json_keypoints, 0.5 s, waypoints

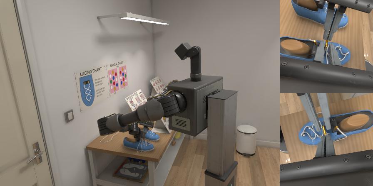R 525 -12 101, -2 49 -87, 95 28 14, 2. L 513 26 106, 30 -67 -68, -95 -28 -14, 13. Base. Camera -529 1066 852, 68 -69 -25, -72 -69 -7
{"right": {"points": [527.5, -71.0, 204.9, 514.4, -14.8, 99.1, 535.5, -8.6, 102.1]}, "left": {"points": [476.5, 107.0, 187.5, 497.2, 21.6, 104.1, 528.2, 31.0, 108.7]}, "base": [0.0, 0.0, 0.000]}

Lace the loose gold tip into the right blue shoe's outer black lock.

{"right": {"points": [531.4, -78.2, 197.4, 516.9, -14.0, 96.6, 535.9, -8.3, 99.4]}, "left": {"points": [476.5, 104.9, 184.3, 503.1, 21.2, 102.0, 522.1, 26.9, 104.7]}}
